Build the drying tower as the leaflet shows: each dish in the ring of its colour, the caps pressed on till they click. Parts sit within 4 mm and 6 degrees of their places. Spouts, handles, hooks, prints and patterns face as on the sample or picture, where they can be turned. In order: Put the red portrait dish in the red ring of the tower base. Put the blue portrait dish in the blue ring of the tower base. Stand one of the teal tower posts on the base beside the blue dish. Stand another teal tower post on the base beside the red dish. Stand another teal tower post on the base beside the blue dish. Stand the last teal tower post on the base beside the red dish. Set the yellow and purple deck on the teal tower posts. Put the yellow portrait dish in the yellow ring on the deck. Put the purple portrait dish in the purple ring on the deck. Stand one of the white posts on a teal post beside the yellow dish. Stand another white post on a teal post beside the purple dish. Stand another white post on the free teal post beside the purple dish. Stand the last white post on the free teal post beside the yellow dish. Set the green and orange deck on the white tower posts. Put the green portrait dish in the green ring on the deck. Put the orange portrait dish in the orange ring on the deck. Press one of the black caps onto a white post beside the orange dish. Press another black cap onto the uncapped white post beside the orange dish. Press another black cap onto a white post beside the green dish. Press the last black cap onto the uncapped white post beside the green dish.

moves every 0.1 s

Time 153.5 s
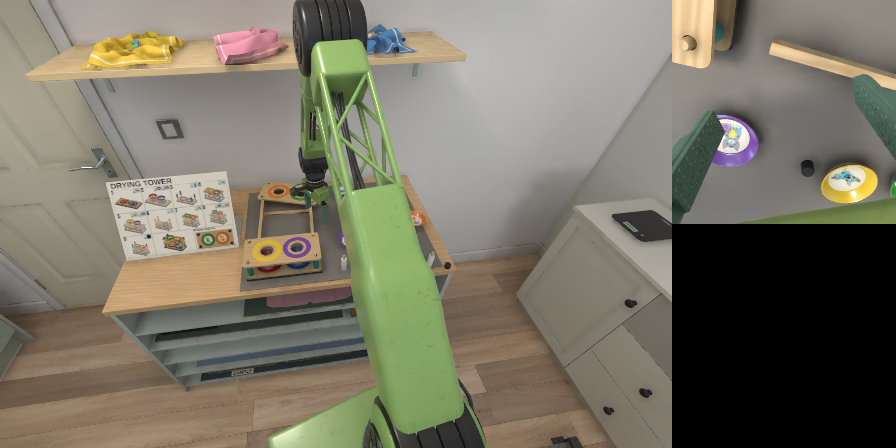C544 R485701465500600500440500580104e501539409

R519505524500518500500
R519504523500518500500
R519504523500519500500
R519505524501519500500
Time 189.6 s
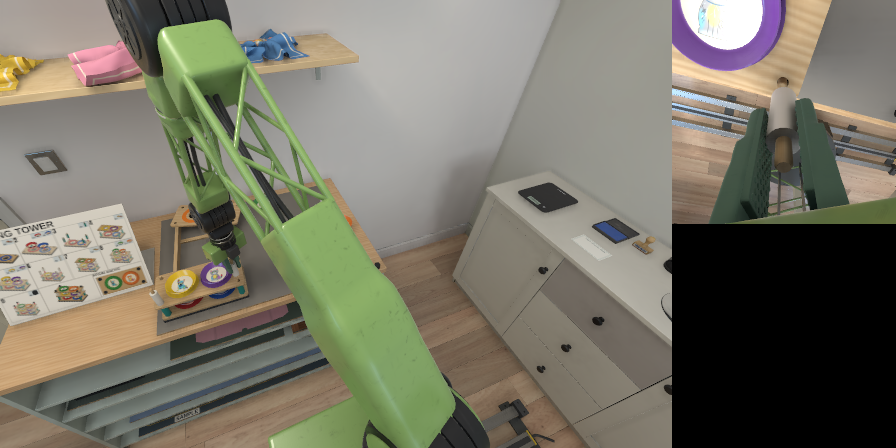C544 R424696393500600500562500578019e448523367

hold
R500500500
hold
R500501500
R500506499
R501511499
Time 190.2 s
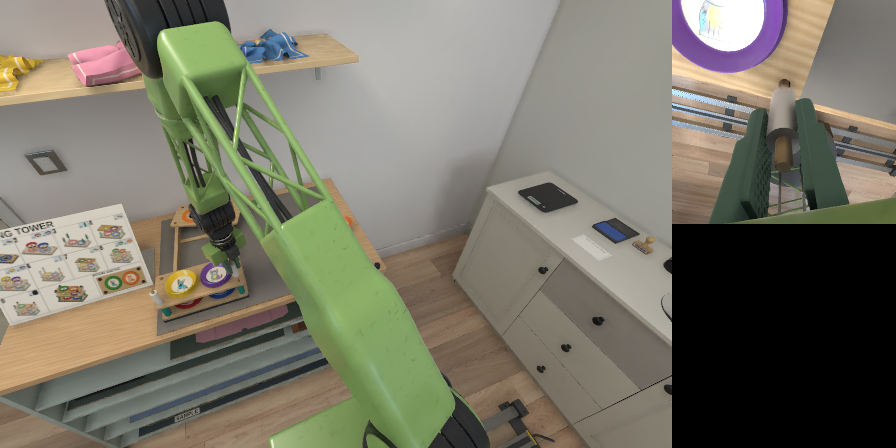C544 R424698393500600500563500578019e447524367

R500514500
R500514500
R500513500
R500511500
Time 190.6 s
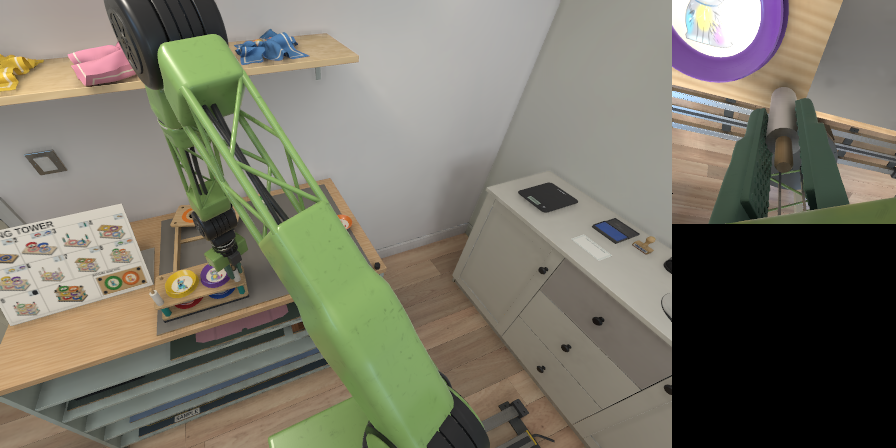C544 R424704393500600500562500578019e445529370

R500510500
R500511500
R500509500
hold
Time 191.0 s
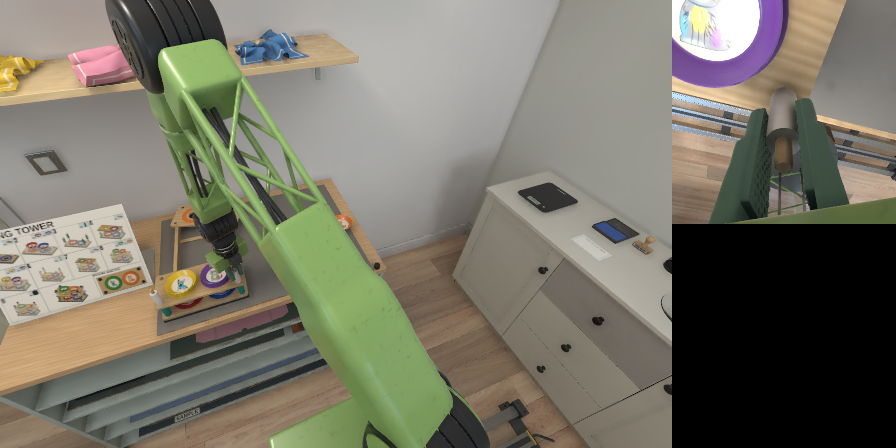C544 R423705393500600500562500578019e444531371

hold
R500504500
R500501500500500500513
hold
hold
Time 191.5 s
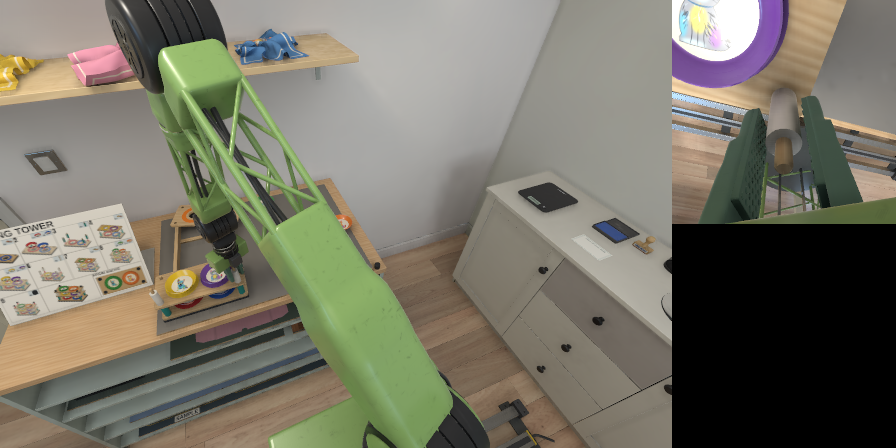C544 R424705393500600500562500578032e444530371

hold
R500498500
R500494500
R500487499
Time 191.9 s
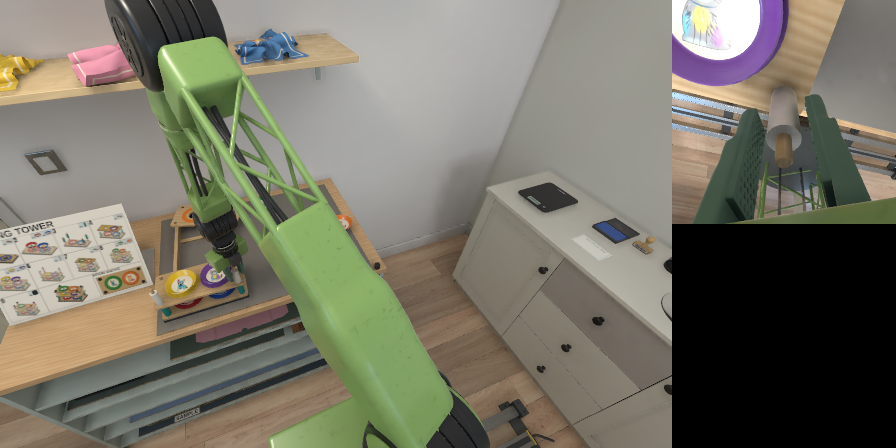C544 R424704393500600500562500578032e445530370

R500476499
R501468500
R504468502
R509474506500500500508
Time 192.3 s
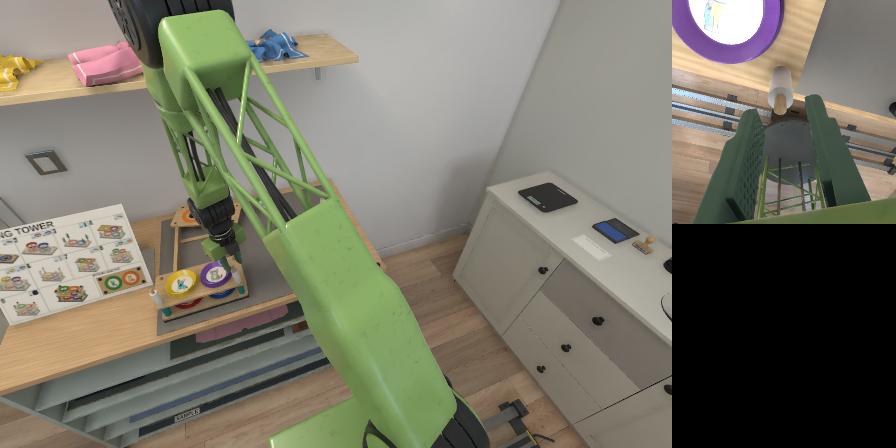C544 R425691394500600500562500578032e451520365

R519483513
R530491519
R538499524
R541504525
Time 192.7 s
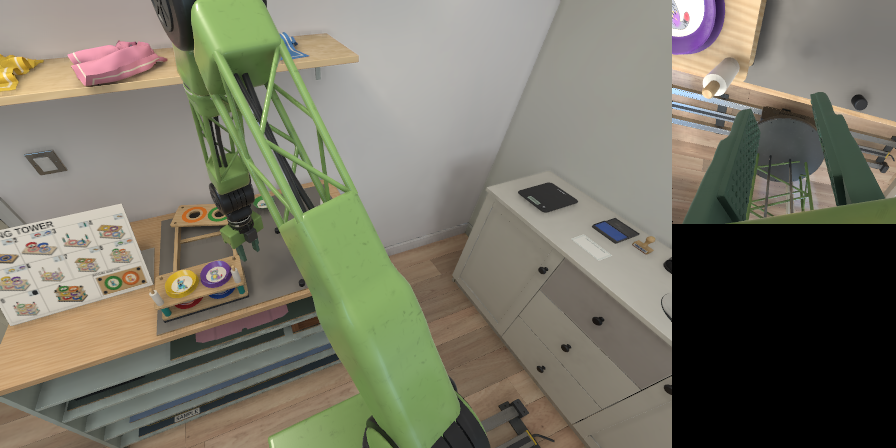C544 R439688402500600500562500578040e461516369

R542509525
R542511525
R542512526
R542513525
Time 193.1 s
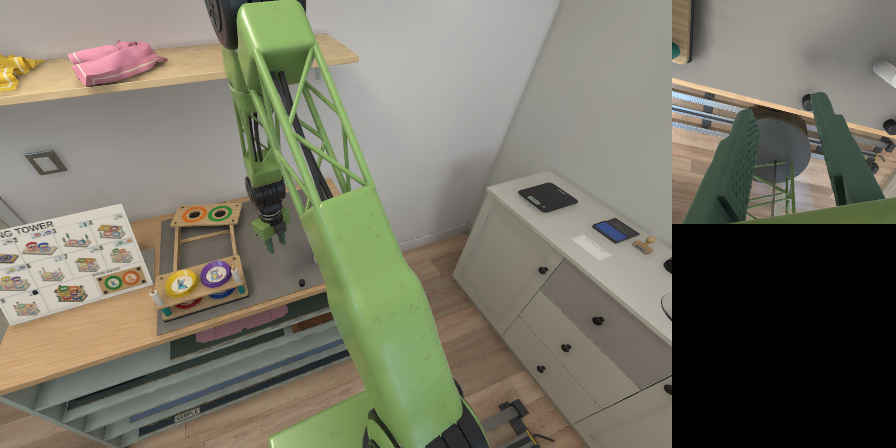C544 R458692414500600500562500578040e474519380

R542514525
R541514525
R540516525
R538519524
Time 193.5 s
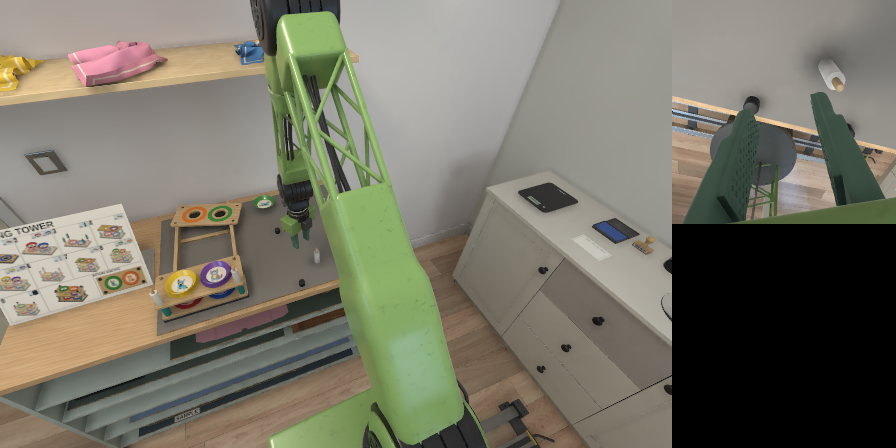C544 R476699425500600500562500578040e487524392

R533522520
R526523515
R515519509
R506514504
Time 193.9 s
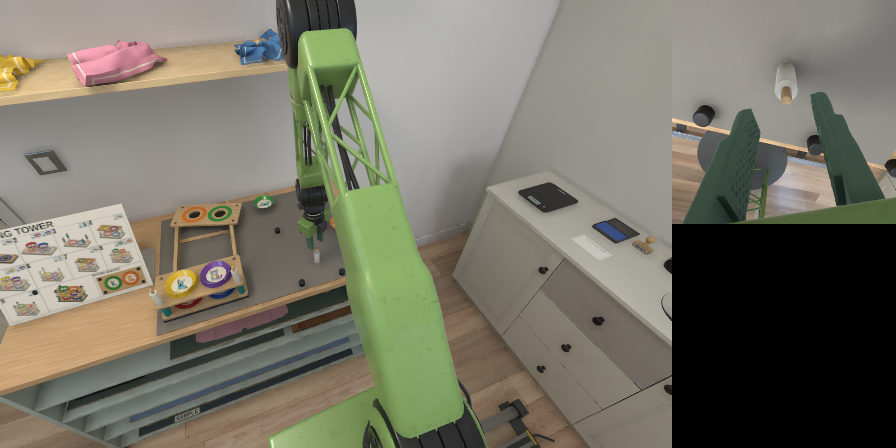C544 R485709430500600500562500578040e494533402

R501506501
R500502500
hold
R500500500
R500501500
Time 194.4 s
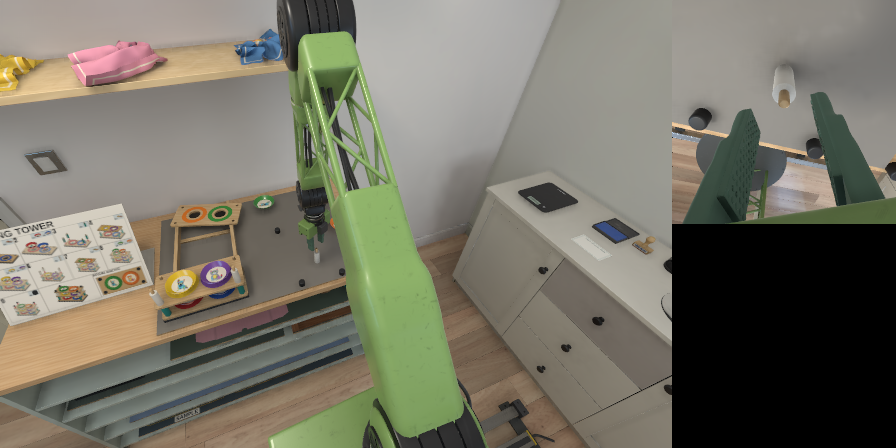C544 R486710430500600500562500578040e494534403

R500505500
R500511500
R500520500
R500527500
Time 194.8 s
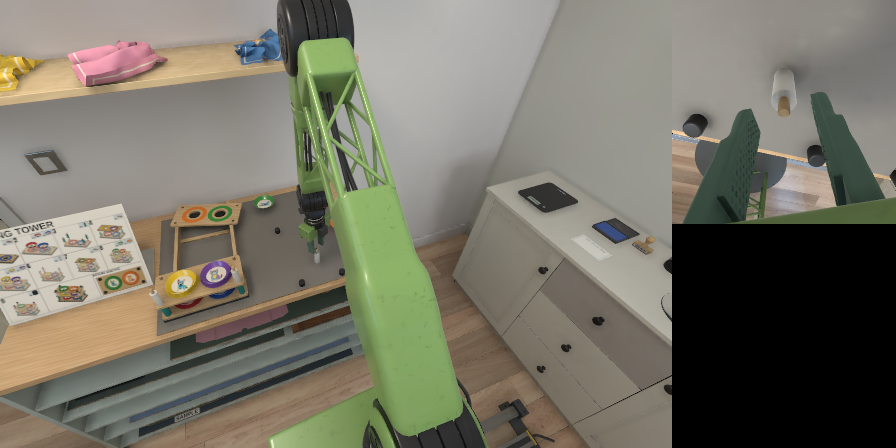C544 R486713431500600500562500578040e493538407

R500527500
R500522501
R500516500
R500511500
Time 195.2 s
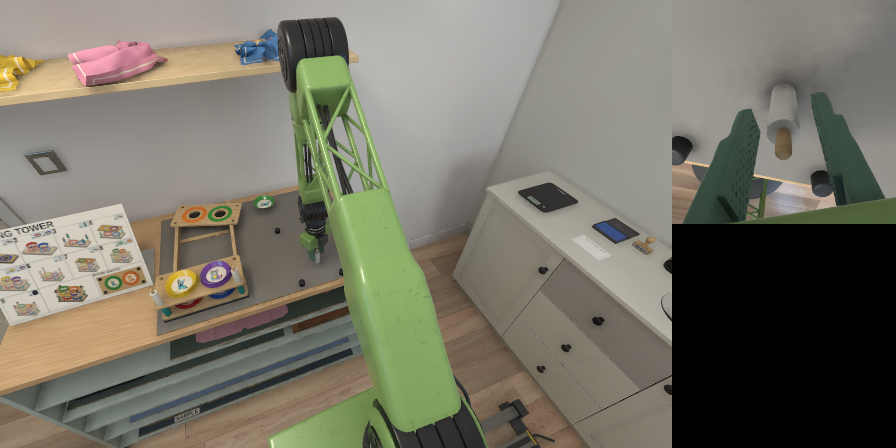C544 R486725431500600500562500578040e492547412

R500506500
hold
hold
R500500499500500500469
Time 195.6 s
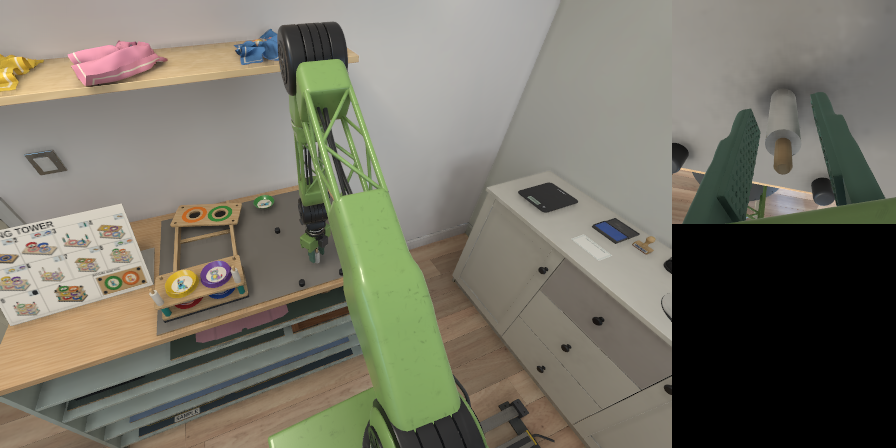C544 R486726431500600500562500578040e491549413

hold
R500500500
hold
hold
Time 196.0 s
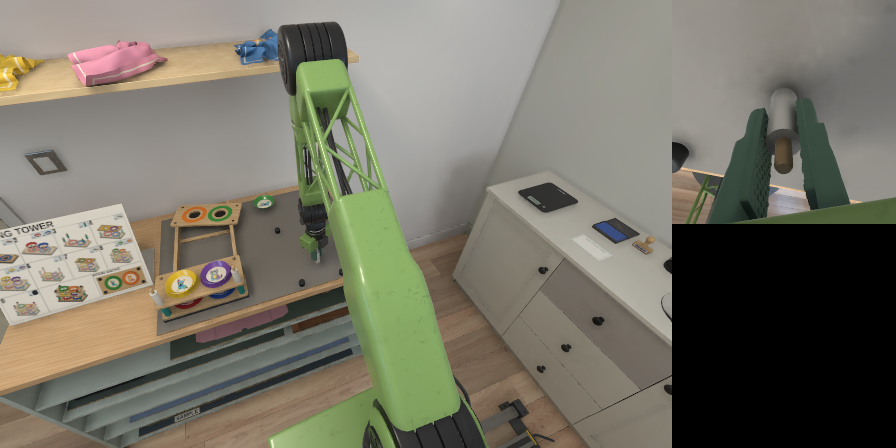C544 R486726430500600500562500578019e491549413

hold
hold
R500499500
R500497500
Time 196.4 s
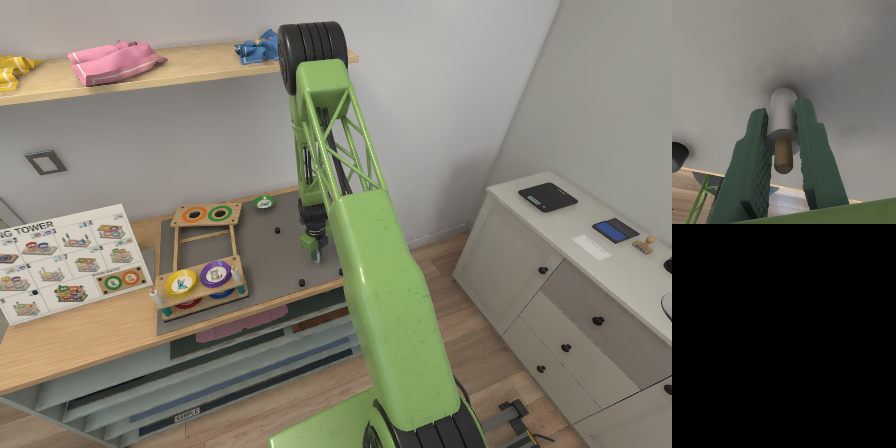C544 R486726430500600500562500578019e491549413

R500492500
R498487500
R489478498
R479471496
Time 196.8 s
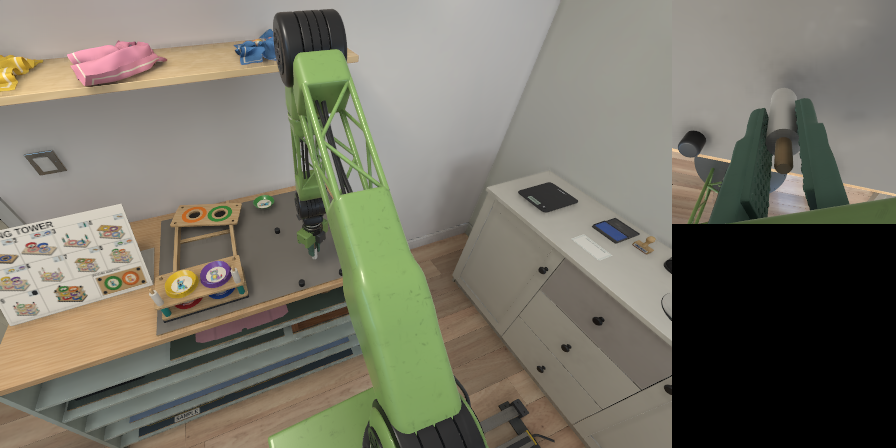C544 R483720430500600500563500578019e491543409

R467470493
R458475492
R454480490
R453481489
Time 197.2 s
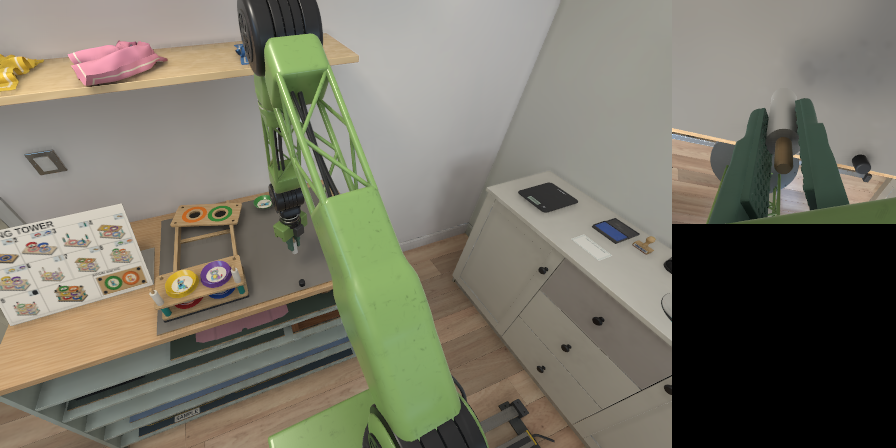C544 R464707426500600500562500578019e479534398

R452484490
R451486490
R451486490
R451485490
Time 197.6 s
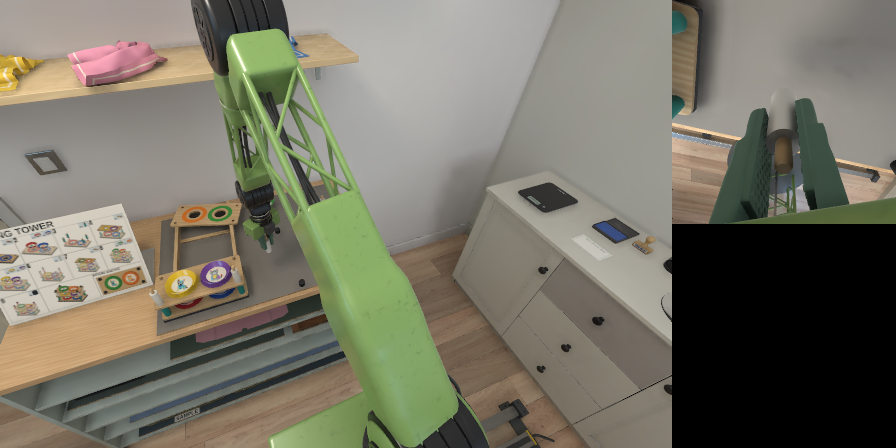C544 R442701422500600500562500578019e466530387

R450487490
R451488490
R455490490
R461494492
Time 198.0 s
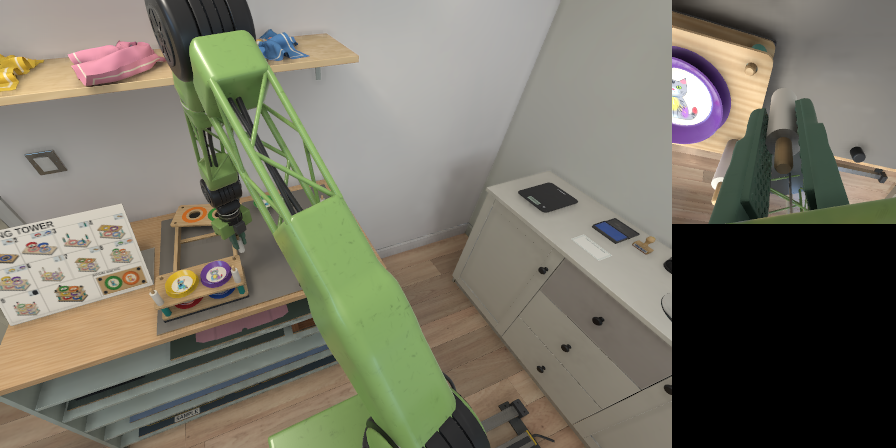C544 R421696417500600500562500578019e454529378

R472500495
R484503497
R494503499
R499501500
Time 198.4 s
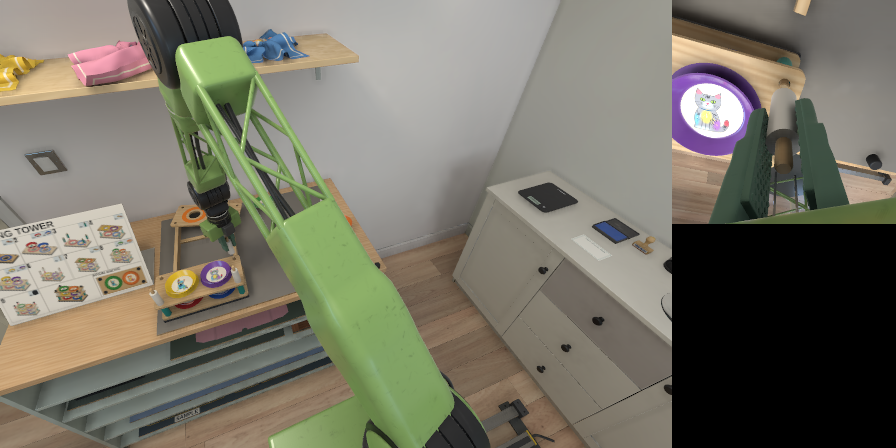C544 R415696416500600500562500578019e449530375

hold
hold
R500506500
R500512500
R500514500
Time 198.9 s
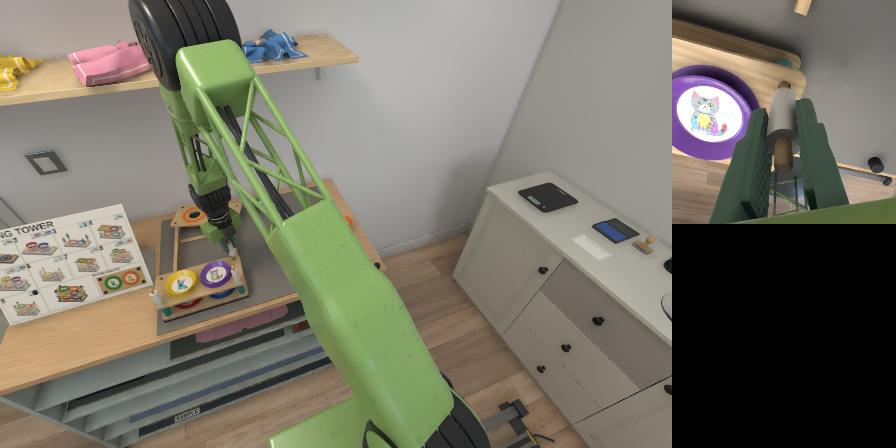C544 R415699416500600500562500578019e448532376

R501513500
R501513500
R500513500
R500510500
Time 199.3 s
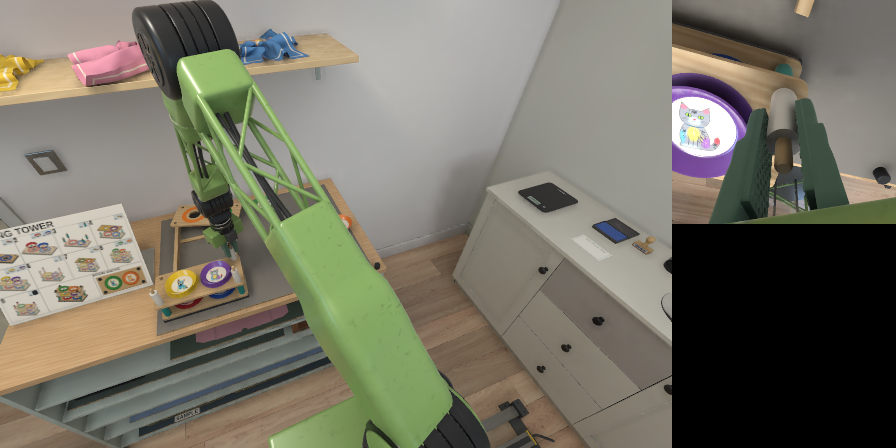C544 R415705416500600500562500578019e446536379

R500509500
R500508500
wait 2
R500504500
R500501500500500500513
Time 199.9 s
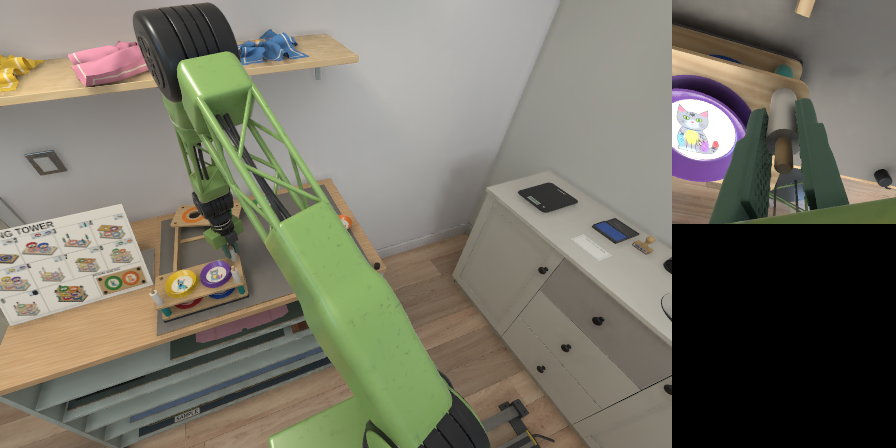C544 R415705416500600500562500578019e446537379

hold
R500500500
hold
R500498500
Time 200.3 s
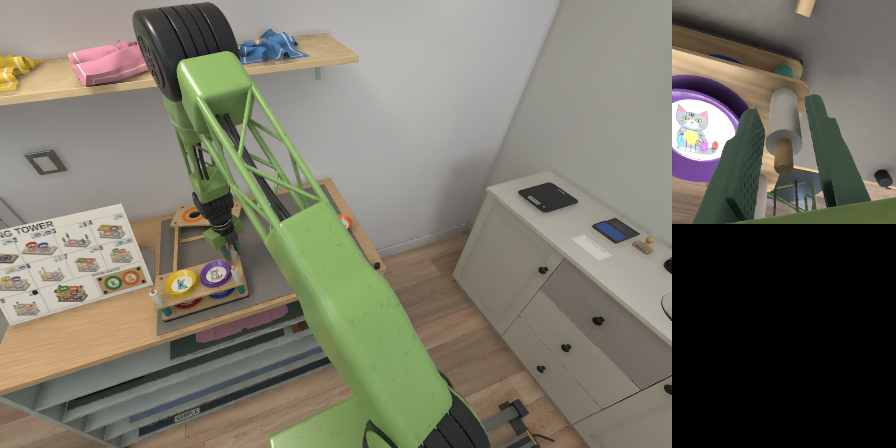C544 R415705416500600500562500578032e446537379

R500493500
R500486500
R500474500
R500466501
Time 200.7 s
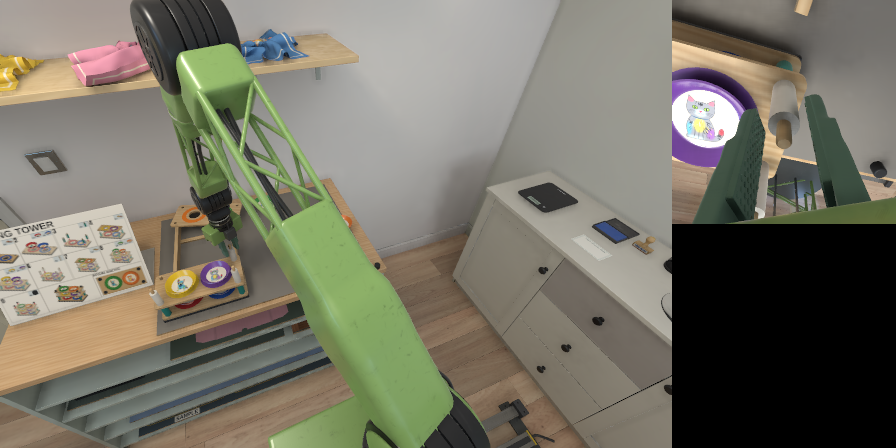C544 R415699416500600500562500578032e448532376

R504467505
R510473511500500499508
R518483523
R527490533
